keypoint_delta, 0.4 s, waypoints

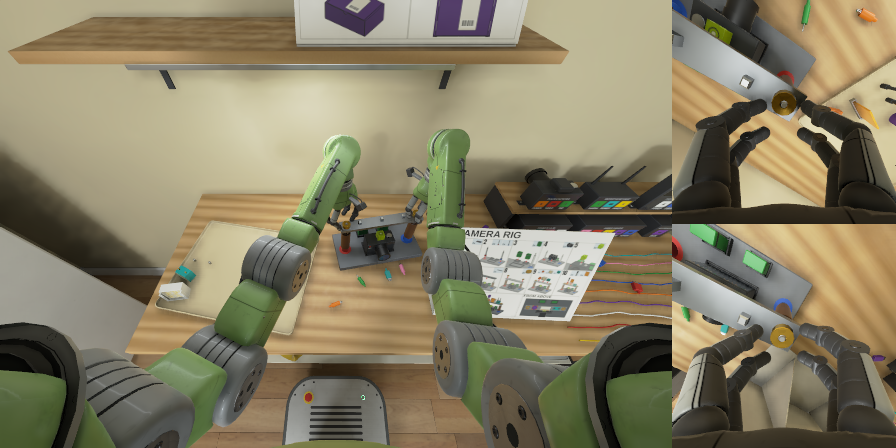R 276 592 503, 1 100 -1, 76 0 65, 40, tips 18 -31 147, 18 25 147, -18 24 146, -18 -25 146. L 18 593 478, 2 100 -1, -75 1 -66, 37, tips 18 26 147, 18 -27 147, -18 -25 146, -18 25 147. Base. Head 0 52. Camera 1610, 0 79 61, 100 0 0

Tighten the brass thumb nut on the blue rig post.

R502500505522500492482500510t500505499i500500500m500500500r500500500 L495500495519499493482499511t500499500i500503500m500500500r500500500 B500500500 E502500
